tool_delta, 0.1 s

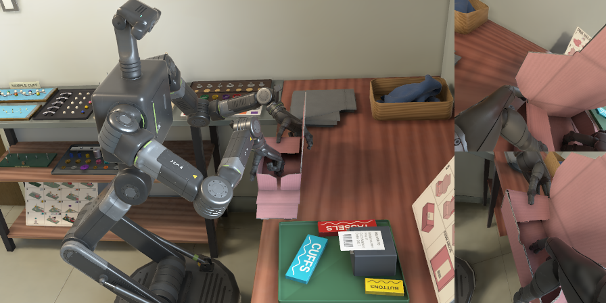R 23 1054 1536, -17 98 -13, 83 21 51, 91, tips 15 -5 125, 24 101 125, 6 101 125, -10 40 66, -21 39 59. L 140 1024 1681, -13 47 -87, -97 -26 1, 96, tips 16 10 123, 24 -105 125, 6 -106 125, -10 -40 66, -21 -39 60. Base. Camera 1083, -5 52 85, 99 10 0

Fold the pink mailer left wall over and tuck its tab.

R500497515507501500499t500501500i500501499m500501502r500500500l500500500 L495497493525495488477t499481502i500511501m500512500r500500500l500500500
